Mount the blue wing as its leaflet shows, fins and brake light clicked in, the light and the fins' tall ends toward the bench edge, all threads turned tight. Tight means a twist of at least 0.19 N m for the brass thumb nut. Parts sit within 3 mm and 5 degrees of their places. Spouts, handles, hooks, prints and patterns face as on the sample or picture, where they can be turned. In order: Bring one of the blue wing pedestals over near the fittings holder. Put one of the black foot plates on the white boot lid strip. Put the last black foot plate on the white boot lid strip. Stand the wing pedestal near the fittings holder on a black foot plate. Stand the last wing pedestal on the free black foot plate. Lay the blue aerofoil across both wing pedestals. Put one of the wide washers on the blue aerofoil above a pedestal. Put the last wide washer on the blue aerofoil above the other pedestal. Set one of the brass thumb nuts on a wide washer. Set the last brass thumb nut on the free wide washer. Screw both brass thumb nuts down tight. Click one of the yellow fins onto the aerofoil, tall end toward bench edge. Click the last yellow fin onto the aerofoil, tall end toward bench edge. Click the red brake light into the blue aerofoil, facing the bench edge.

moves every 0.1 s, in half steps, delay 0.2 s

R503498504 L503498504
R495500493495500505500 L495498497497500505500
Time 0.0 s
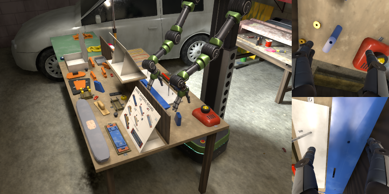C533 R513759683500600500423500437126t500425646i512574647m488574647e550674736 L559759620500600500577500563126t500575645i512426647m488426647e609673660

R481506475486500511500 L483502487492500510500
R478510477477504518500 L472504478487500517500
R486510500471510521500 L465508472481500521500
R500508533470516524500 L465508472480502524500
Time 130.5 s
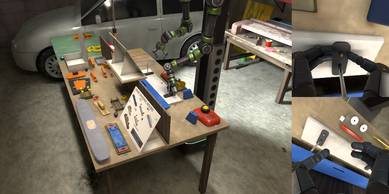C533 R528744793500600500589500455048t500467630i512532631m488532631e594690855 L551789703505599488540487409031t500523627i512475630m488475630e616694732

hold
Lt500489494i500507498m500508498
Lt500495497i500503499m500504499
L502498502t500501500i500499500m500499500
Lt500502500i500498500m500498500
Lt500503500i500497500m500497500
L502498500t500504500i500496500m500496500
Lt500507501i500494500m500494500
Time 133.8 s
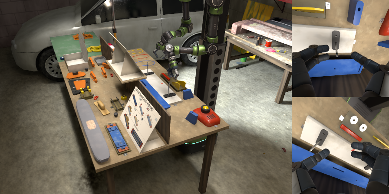C533 R529744792500600499589499455048t500467630i512532631m488532631e595690854 L551749702506599488540486409049t500533630i512467631m488467631e627694732

B492544500
B491550501
B490555501
B490560500
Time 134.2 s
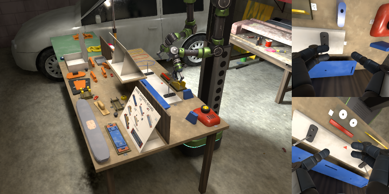C533 R539744777500600500589500455048t500467630i512532631m488532631e603691842 L561749687505599488540487409049t500533630i512467631m488467631e636694720

B489564500
B488566501
B488568501
B488568500
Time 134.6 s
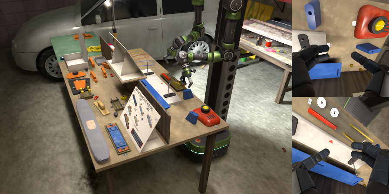C533 R553744755500600500589500455048t500467630i512532631m488532631e617690820 L576749665505599488540487409049t500533630i512467631m488467631e650694698

B488567500
B488565501
B489562501
B490557500
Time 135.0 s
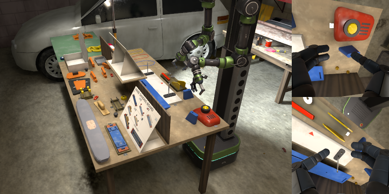C533 R570744730500600500590500456048t500467630i512532631m488532631e634690796 L592749640505599488540487409049t500533630i512467631m488467631e666694674

B491552500
B492546500
B493539500
B494531500
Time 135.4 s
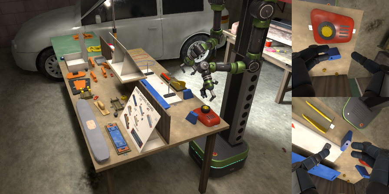C533 R583744710500600500590500456048t500467630i512532631m488532631e647690775 L606749620505599488540487409049t500533630i512467631m488467631e680694653

B496522500
B498513500
hold
hold
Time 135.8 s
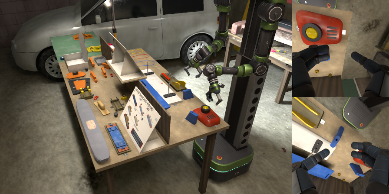C533 R590744699500600500590500456048t500467630i512532631m488532631e656690763 L613749610505599488540487409049t500533630i512467631m488467631e688694641

L499498504
hold
hold
hold
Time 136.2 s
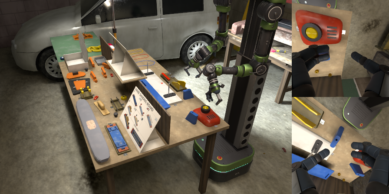C533 R590744700500600500590500456048t500467630i512532631m488532631e656690762 L613749610505599488540487409049t500533630i512467631m488467631e689694640

R501506496500508500500t500501500 L500502498499492506500t500499500i500501500
R495516497500516500500t500504499i500498500m500498500 L492504501498484511500t500496499i500503499m500503499
R487528498500526500500t500501500i500501500m500499500 L485508505497472517500t500498500i500502499m500502499
R483538497500534500500t500504499i500497499m500497500 L479512506496464523500t500496499i500503499m500504499
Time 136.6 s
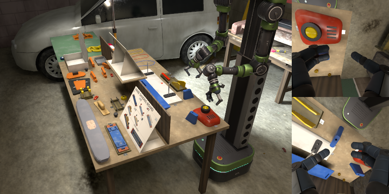C533 R590745699500600500589500454047t500467630i512532631m488532631e656691762 L613749610504599488542487410048t500533630i512467631m488467631e689694640

R481544493500540500500t500499500i500499499m500499500 L477514506497458527500t500501500i500501500m500501500
R482548491500544500500i500499500m500501500 L477516506499454531500
R482548491500546502500m500501500 L477516506501452530500
R483550493500546502500 L476516504503452532500
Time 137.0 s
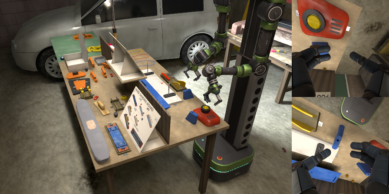C533 R587751699500600500579500438043t500469629i512530630m488530631e653692758 L609751611495599486560492420043t500530629i512470630m488470630e688694640

R481550493500546500500 L474516504507452529500
R481550493500546500500 L475516506509454529500
R481554493502544500500 L473516507511454527500
R483556493502542500500 L473516507513454526500
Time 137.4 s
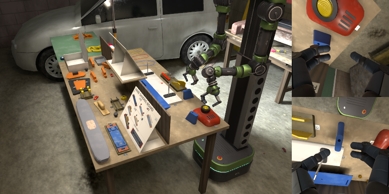C533 R584759697500600500561500420045t500468629i512531631m488531631e649693751 L604754611482597485579505439045t500532629i512470631m488470631e687694640

R489558494500530500500 L472516505516452522500
R493554497500518500500 L472516505518452519500
R498538500 L470516505520452519500
L470516505519452517500
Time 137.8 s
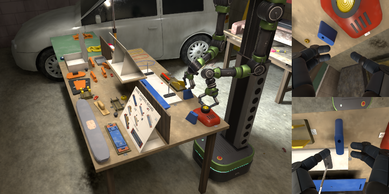C533 R581768696500600500542500409045t500468629i512530631m488531631e644694744 L599757612473595486590520462045t500532629i512470631m488470631e685694640

L470516505521452515500
L470516505522452508500
L468518505523452506500
L466516506523452504500
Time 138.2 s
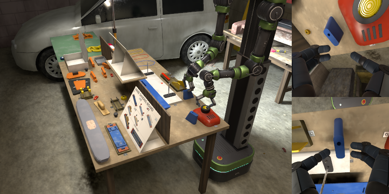C533 R581772696500600500540500409045t500468629i512530631m488531631e643694743 L594760613468594488594531490045t500532629i512470631m488470631e681694639

L468516505521450502500
L468516505520450501500
L468516505522450496500
L468516505521450492500
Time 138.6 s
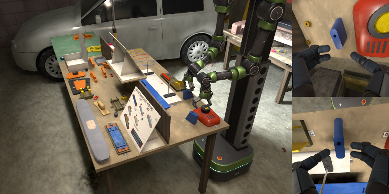C533 R581772696500600500541500409045t500468629i512530631m488531631e643694743 L589763614469594490592533520045t500532629i512470631m488470631e674693637

L468518505520450488500
L470522505518452485500
L476530504515464481500
L484534501510476478500
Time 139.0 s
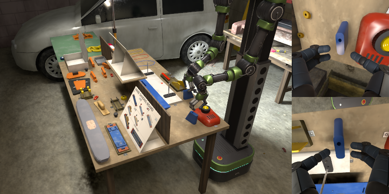C533 R581772696500600500541500409045t500468629i512530631m488531631e643694743 L584766615475597493584525548045t500532629i512470631m488470631e666692634

L492528501508488474500
L496520501508494474500
L498510500506498477500
L500506500506500479500
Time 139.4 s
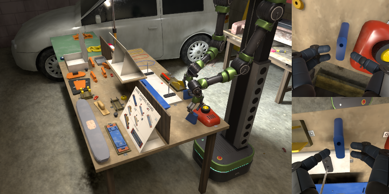C533 R581772696500600500541500409045t500468629i512530631m488531631e643694743 L581771615488599497579511561045t500532629i512470631m488470631e654688630

hold
hold
hold
hold
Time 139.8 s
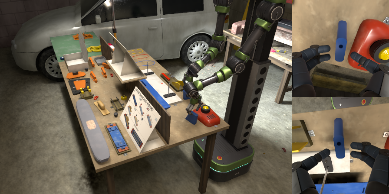C533 R581772696500600500541500409045t500468629i512530631m488531631e643694743 L581772615499600500579501561045t500532629i512470631m488470631e645684628

hold
R502512502 L498512502
R501526504498500500500 L497524505500502500500
R501536504 L499534504
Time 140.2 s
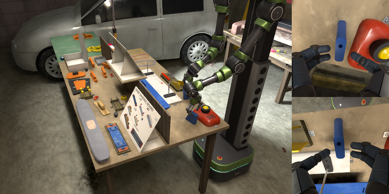C533 R581772696500600500541500409045t500468629i512530631m488531631e643694743 L581772615500600500579500561045t500532629i512470631m488470631e644684627

R501540504 L499536504
R502538502 L500536502
R502536502 L502534502
R502524502 L502522500
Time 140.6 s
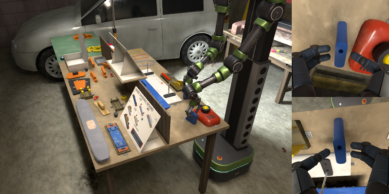C533 R581778696500600500541500409045t500468629i512530631m488531631e642694742 L581778615500600500580500560045t500532629i512470631m488470631e641682627

hold
R502504500 L502502500
R502500500
hold
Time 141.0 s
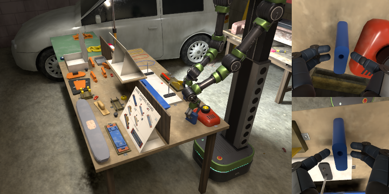C533 R581782697500600500541500409045t500468629i512530631m488531631e641694741 L580782615500600500580500560045t500532629i512470631m488470631e637679626

hold
Rt500505501i500495500m500495500 Lt500495500i500505500m500505500
hold
Rt500505500i500495500m500495500 Li500505500m500505500
Rt500505500i500495500m500495500 Lt500495500i500505500m500505500
Rt500505500i500495500m500495500 Lt500496500i500505500m500505500
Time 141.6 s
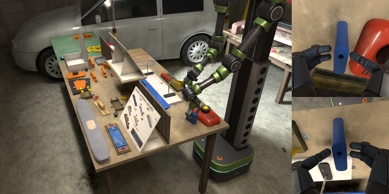C533 R581782697500600500541500409039t500471630i512527631m488528631e641694741 L581782615500600500580500560038t500529629i512473631m488473631e637679625

Rt500505500i500495500m500495500 Lt500496500i500505500m500505500
Rt500505500i500495500m500495500 Lt500496500i500505500m500505500
Rt500505500i500495500m500495500 Lt500496500i500505500m500505500
Rt500500499i500495500m500495500 Lt500496500i500505500m500501500
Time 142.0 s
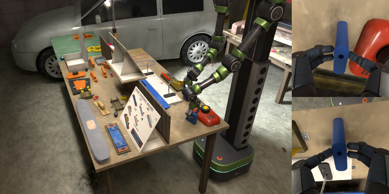C533 R581782697500600500541500409028t500477630i512522631m488522630e641694741 L581782615500600500580500560028t500524629i512478631m488479631e637679625

Rt500502498i500498499m500499499 Lt500498499i500501499m500501499
Rt500507496i500496497m500497498 Lt500495497i500503498m500504498
Rt500511494i500494496m500495496 Lt500491494i500506496m500507496
R500492500t500511495m500494497 L502492502t500491495
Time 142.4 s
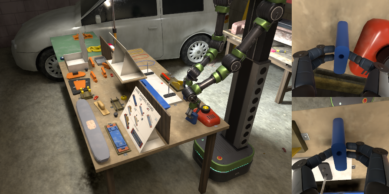C533 R581782696500600500541500409024t500478630i512519631m488519631e641694741 L581782615500600500580500560024t500522630i512481631m488480631e637679625

R500480500i500493497m500493497 L502478502t500491496i500508497m500508497
R502464500 L502464502
R502454502 L502454500
R504456501 L502456502
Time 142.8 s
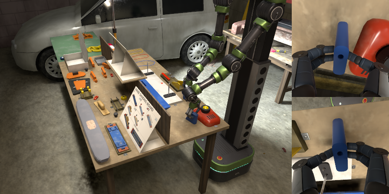C533 R581781696500600500541500409022t500480628i512519630m488519630e641694741 L581781615500600500580500560022t500520628i512481630m488481630e638680626

R502470502 L502468500
hold
hold
hold
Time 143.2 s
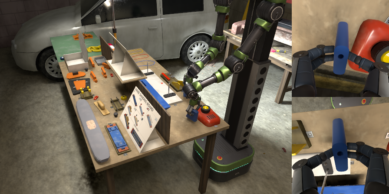C533 R581775697500600500541500409022t500480628i512519630m488519630e643694743 L581775615500600500580500560022t500520628i512481631m488481630e642683627

hold
R502480502 L487500498499500506500
R504460501 L475502496496500515500
R504432501498500502500 L456504491494500523500
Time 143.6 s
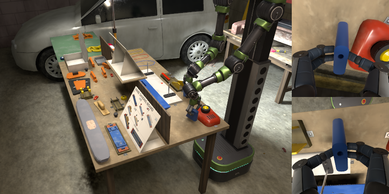C533 R581774696500600500541500409022t500480628i512519630m488519630e643694743 L581774615500600500580500560022t500520628i512481631m488481630e643683627

R502412502 L447504489493500530500
R502400502499500504500 L456488489492500534500
R502400502 L475466494492500536500
R502414502498500502500 L506432501492500534500
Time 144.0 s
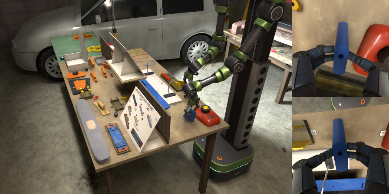C533 R581766696499600499541499409022t500480628i512519630m488519630e645694745 L575775614490599498579509560022t500520628i512481631m488481630e642683627

R504432501 L534406508491500532500
R504458501 L551390512493500530500
L555390515493500528500
L547406512496500523500
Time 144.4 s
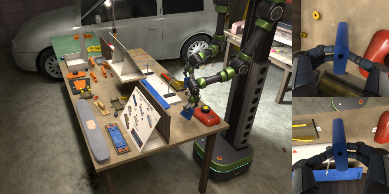C533 R581752697498600498541499409022t500480628i512519630m488519630e646694747 L572767613472596493576527559022t500520628i512481631m488481630e656689631

L536428510497500517500
L521456504498500511500
Rt500508497i500492496 L511476502
hold
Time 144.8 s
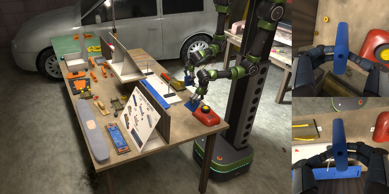C533 R581749697498600498541499409022t500480628i512519630m488519630e646694747 L580752615459591490572538558022t500520628i512481631m488481630e672693636

hold
hold
hold
B500498500
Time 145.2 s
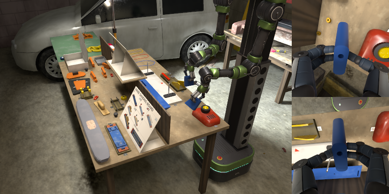C533 R581749696498600498541499409022t500480629i512519630m488519630e646694747 L581749615457590490571540558022t500520628i512481631m488481630e675694636

B502492500
B503484500
R499498504498500500500 B505475500
B506466500
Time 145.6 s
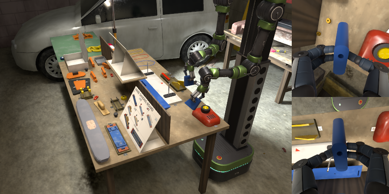C533 R580749698497600498541500409022t500480629i512519630m488519630e645694748 L580749616457590490571540558022t500520628i512481631m488481630e674694638

B508459500
B509452500
B511447500
R502498502 B512442500
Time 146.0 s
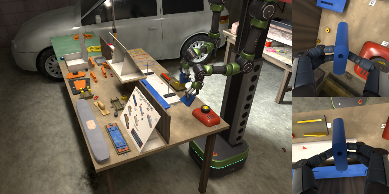C533 R571749711497600498541499409022t500480629i512519630m488519630e638694759 L571749630457590490571540558022t500520628i512481631m488481630e666694649

B512438500
B512434499
Lt500492497i500508496 B513432499
B514432500
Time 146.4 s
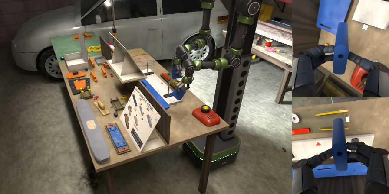C533 R556749732497600498541499409022t500480629i512519630m488519630e624694780 L556749650457590490571540558022t500520628i512481631m488481630e652694669

B514432500
B513433500
B512436500
B512440500
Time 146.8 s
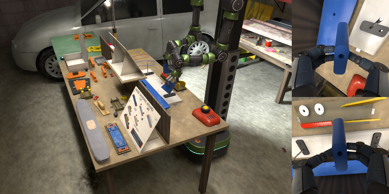C533 R539749757497600497540499409022t500480629i512519630m488519630e607694804 L539749676458590490571540558022t500521629i512482631m488482630e635694693

B511444500
B510449500
B508456500
B507463499
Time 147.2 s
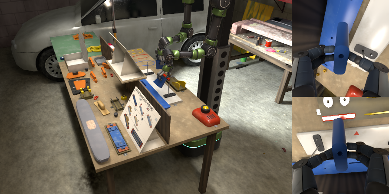C533 R524749778498600497541498409022t500480629i512519630m488519630e591694826 L524749697458590490571540558022t500521629i512482631m488482630e620694715

B506471500
B504479500
B502488500
hold
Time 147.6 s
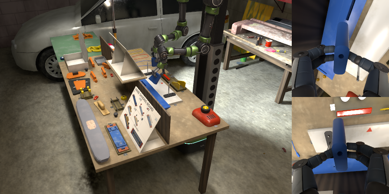C533 R516749791498600497541498409022t500480629i512519630m488519630e582694840 L515749710458590490571540558022t500521629i512482631m488482630e610694729

hold
R515490518 L508496497499508504500 B500500500
R526484544500500498500 L510494496497518507500
R543474582499500496500 L512492498495530509500
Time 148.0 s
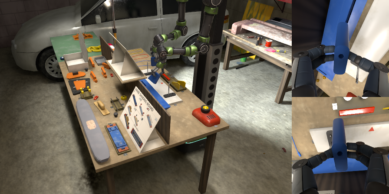C533 R515749792497600497540499409022t500480629i512519630m488519630e580694842 L515749711457590490571540558022t500521629i512482631m488482630e609694732

R549466605499500494500 L516490497493540509500
R532458612501500494500 L522490496492546510500
R501456597501500494500 L523490494489550508500
R450466549 L523490490485550507500
